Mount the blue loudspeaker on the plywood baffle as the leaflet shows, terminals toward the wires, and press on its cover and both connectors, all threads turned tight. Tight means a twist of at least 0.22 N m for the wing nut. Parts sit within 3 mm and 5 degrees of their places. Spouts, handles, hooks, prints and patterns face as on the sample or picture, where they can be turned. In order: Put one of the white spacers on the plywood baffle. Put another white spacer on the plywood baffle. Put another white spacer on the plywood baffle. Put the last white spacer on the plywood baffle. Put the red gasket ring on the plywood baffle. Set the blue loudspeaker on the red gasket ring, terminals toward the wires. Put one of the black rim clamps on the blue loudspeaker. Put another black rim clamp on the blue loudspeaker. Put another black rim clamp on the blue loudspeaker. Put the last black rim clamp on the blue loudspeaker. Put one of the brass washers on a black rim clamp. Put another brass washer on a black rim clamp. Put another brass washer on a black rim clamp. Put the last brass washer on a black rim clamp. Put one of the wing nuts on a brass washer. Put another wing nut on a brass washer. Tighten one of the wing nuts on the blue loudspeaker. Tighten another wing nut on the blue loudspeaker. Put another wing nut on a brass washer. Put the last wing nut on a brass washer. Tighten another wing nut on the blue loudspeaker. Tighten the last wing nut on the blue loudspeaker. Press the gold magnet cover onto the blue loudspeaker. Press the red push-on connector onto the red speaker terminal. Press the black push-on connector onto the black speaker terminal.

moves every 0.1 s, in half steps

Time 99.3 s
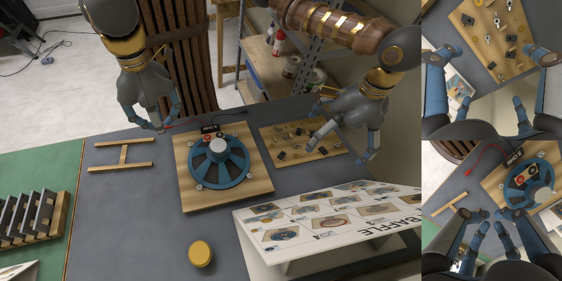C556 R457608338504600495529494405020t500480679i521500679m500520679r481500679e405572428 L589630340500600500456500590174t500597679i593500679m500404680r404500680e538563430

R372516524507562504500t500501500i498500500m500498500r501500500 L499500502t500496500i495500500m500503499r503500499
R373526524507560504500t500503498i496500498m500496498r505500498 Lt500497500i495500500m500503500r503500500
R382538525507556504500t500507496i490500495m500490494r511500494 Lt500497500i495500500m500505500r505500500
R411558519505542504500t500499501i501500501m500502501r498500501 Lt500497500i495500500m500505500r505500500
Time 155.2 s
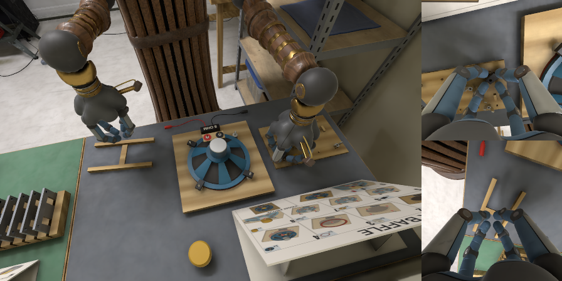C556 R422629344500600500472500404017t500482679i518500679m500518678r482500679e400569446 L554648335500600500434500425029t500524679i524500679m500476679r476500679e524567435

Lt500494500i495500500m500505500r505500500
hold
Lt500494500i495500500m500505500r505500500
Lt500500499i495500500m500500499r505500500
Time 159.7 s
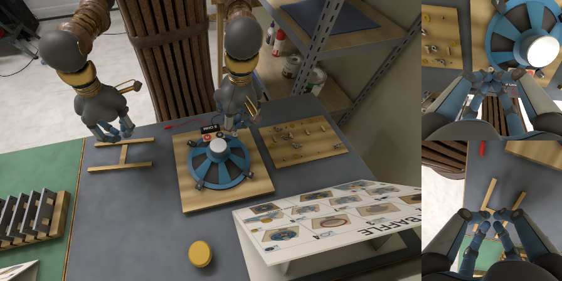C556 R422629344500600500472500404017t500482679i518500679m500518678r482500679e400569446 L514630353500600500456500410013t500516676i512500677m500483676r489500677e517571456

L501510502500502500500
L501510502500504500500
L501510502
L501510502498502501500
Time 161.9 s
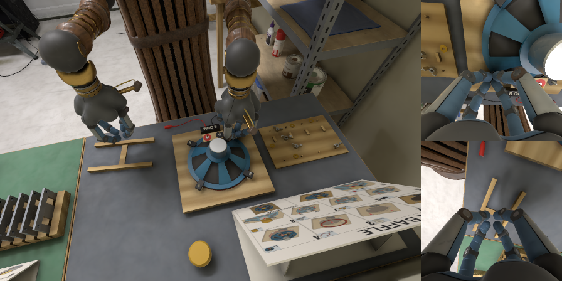C556 R422629344500600500472500404017t500482679i518500679m500518678r482500679e400569446 L515641353500600500452500412013t500516676i512500677m500483676r489500677e518571457

Lt500505501i507500500m500497501r493500500
Lt500508502i512499502m500493502r488499502
Li512499503m500492503r487499503
Lm500495502
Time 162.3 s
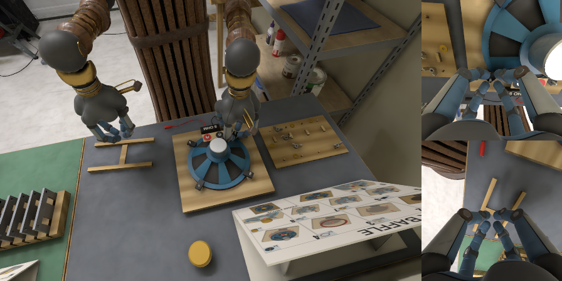C556 R422629344500600500472500404017t500482679i518500679m500518678r482500679e400569446 L515641353500600500452500412025t500523678i521500678m500478678r479500678e518571457

L501494502i503500501
L501478502r499500500
L509458505500502500500
L534446510500504500500
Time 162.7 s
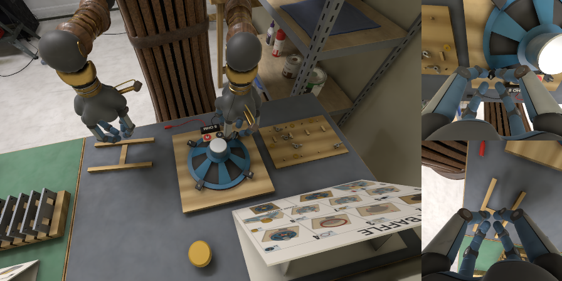C556 R422629344500600500472500404017t500482679i518500679m500518678r482500679e400569446 L515636353500600499452499412028t500524678i524500679m500476679r476500679e518571457

L561442519500508500500
L578452524502510501500
L580466526502510501500
L559480520
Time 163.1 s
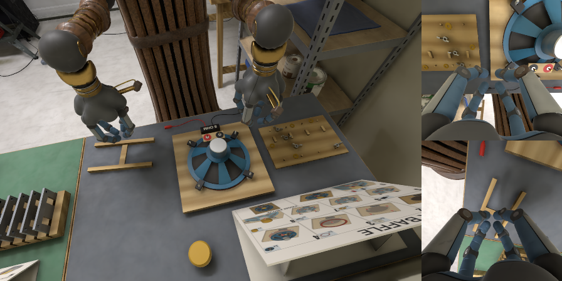C556 R422629345500600500472500404017t500482679i518500679m500518678r482500679e400569446 L531626357499600499446499416028t500524678i524500679m500476679r476500679e519572460

L534488510501504498500
L517492505
L510494503
hold
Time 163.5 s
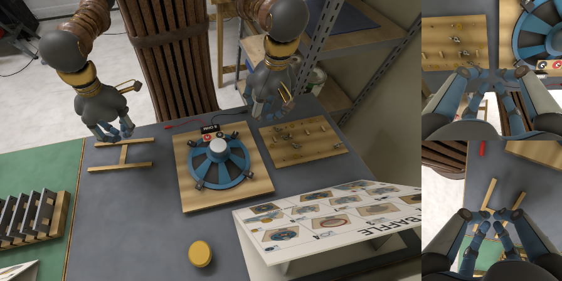C556 R422629344500600500472500404017t500482679i518500679m500518678r482500679e400569446 L536624359500600500444500417028t500524678i524500679m500476679r476500679e520572460

hold
hold
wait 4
Lt500502501i502500501m500498500r498500501
Lt500515506i522500507m500485505r483500506
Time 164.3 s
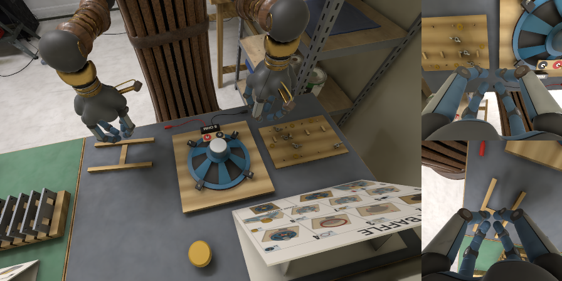C556 R422629345500600500472500404017t500482679i518500679m500518678r482500679e400569446 L536624359500600500444500417031t500525679i525500680m500475679r475500679e520572460

Lt500543509i553500509m500457508r448500509
Lt500564504i593500494m500431503r407500494
Lt500562496i592500478m500431495r398500473
Lt500546491i564500475m500453492
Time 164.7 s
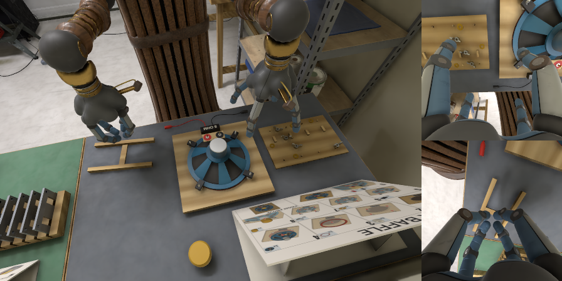C556 R422629345500600500472500404017t500482679i518500679m500518678r482500679e400569446 L537624359500600500444500417171t500595684i621500675m500404683r375500673e520572460

hold
Li516500488r488500491
Li510500492
Lt500498500
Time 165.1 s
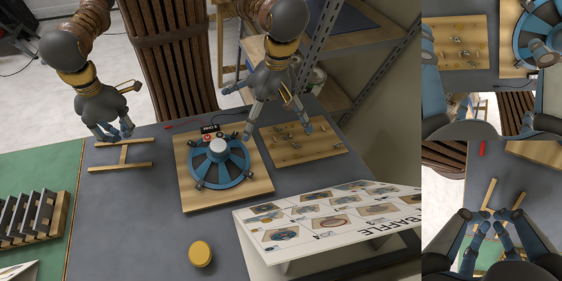C556 R422629345500600500472500404017t500482679i518500679m500518678r482500679e400569446 L537624359500600500444500417196t500611679i644500659m500391679r355500658e520572460

L509500505500502500500t500485500m500505499
L522498509m500511499
L536498513500504500500t500489500m500511500
L547498516500506500500t500494500m500511500
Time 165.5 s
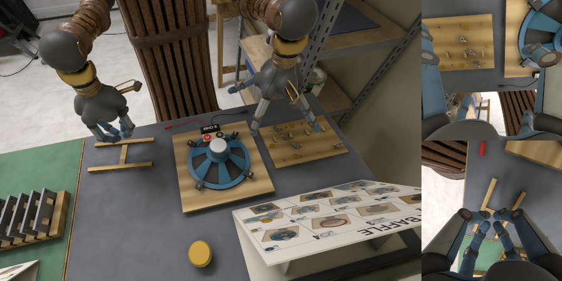C556 R422629344500600500472500404017t500482679i518500679m500518678r482500679e400569446 L542624360500600500442500418174t500595679i646500658m500402679r356500659e520572460

L556498517500508500500t500496500m500512500
L561498519500508500500t500496500m500511500
L567500520500508500500t500495500m500511500
L571502521500508500500t500493500m500512500
